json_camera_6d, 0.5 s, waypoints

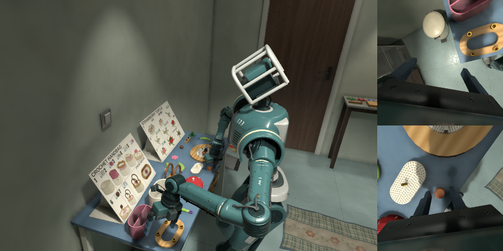R 137 264 1676, -14 74 66, 91 -18 39, 44. L -111 397 1026, -31 89 33, 76 2 65, 110. Base. Camera 1003, 2 -90 -45
{"right": {"position": [0.137, 0.264, 1.676], "rotation": [-0.403, -0.646, 0.648, 0.905, -0.176, 0.387], "gripper": 0.044}, "left": {"position": [-0.111, 0.397, 1.026], "rotation": [-0.576, -0.451, 0.682, 0.757, 0.020, 0.653], "gripper": 0.110}, "base": [0.000, 0.000, 0.000]}

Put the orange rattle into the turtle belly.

{"right": {"position": [0.137, 0.266, 1.676], "rotation": [-0.404, -0.645, 0.649, 0.905, -0.176, 0.387], "gripper": 0.004}, "left": {"position": [-0.111, 0.397, 1.026], "rotation": [-0.576, -0.451, 0.682, 0.757, 0.020, 0.653], "gripper": 0.110}, "base": [0.000, 0.000, 0.000]}
